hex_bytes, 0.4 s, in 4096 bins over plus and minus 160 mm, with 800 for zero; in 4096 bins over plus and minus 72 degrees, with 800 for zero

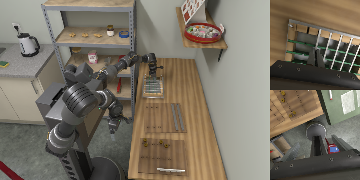R -112 936 711, 0 100 0, -25 0 -97, 110. L 189 1221 1535, 19 98 -2, -8 0 -100, 4. Base. Camera 1268, -1 66 75, 100 1 0

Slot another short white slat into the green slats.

8008008008008008000007E77FD8537FE812800FF4800800800
